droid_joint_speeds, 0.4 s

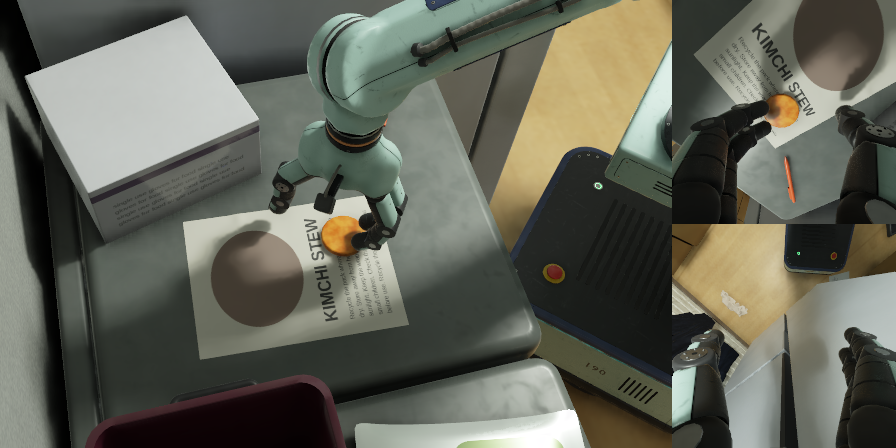R joints 103 -25 96 87 -29 106 -129, 490 -225 1153, 0 0 -100, 0 100 0, 152, tips 0 -92 177, 15 90 178, -15 90 178. L joints 22 17 -24 85 -29 77 127, 443 654 951, 1 0 -100, 98 21 1, 87, tips 0 81 178, 15 -28 178, -15 -29 178. Torso joints 404. Camera 213 1144 1810, 23 -48 -85, -86 -50 5

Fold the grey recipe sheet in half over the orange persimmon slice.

[0.00, 0.00, 0.00, 0.00, 0.00, 0.00, 0.00, 0.00, 0.000, 0.000, 0.000, 0.000, 0.000, 0.000, 0.000, 0.000, 0.000, 0.08, 0.05, 0.05, -0.09, -0.01, 0.03, -0.38, 0.34, 0.000, 0.026, -0.007, 0.000, 0.000, 0.000, 0.000, 0.000, 0.000, 0.000]
